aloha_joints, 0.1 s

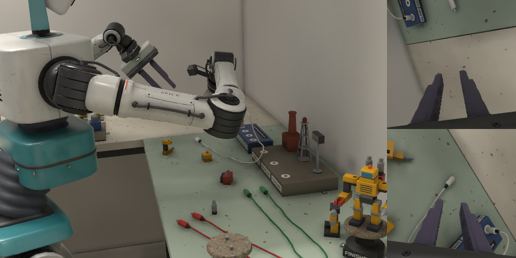R joints 70 31 -67 91 -99 69 -59, 552 -25 881, 21 52 -83, 88 28 39, 31. L joints 52 49 -36 118 -123 87 -70, 549 209 955, 59 -22 -77, -66 41 -63, 31. Torso joints 298. Base. Camera -328 -1183 1348, 54 78 -31, 81 -59 -5
[0.909, 0.848, -0.629, 2.061, -2.151, 1.517, -1.229, 0.24, 1.224, 0.545, -1.164, 1.587, -1.730, 1.210, -1.031, 0.24, 0.298, 0.000, 0.000, 0.000]

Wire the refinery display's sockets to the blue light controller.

[0.909, 0.848, -0.629, 2.062, -2.151, 1.518, -1.229, 0.24, 1.164, 0.533, -1.098, 1.497, -1.585, 1.194, -0.923, 0.24, 0.298, 0.000, 0.000, 0.000]
